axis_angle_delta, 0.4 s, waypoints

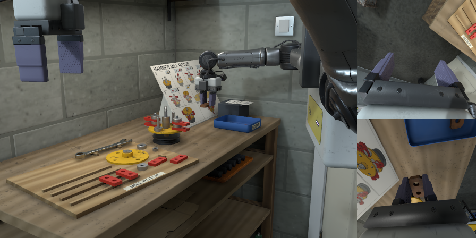R 413 -613 122, 0 0 -100, -93 35 0, 28. L 516 347 352, 0 0 -100, 0 -100 0, 94. Base. Camera 214 846 404, 21 -95 -23, -98 -21 -1

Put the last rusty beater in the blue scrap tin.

right position: -10.3 -8.7 -4.8; rotation: -0.53 0.84 0.06 0.1; gripper: 0.1
left position: 0.0 0.0 0.0; rotation: 0.95 0.30 -0.02 0.1
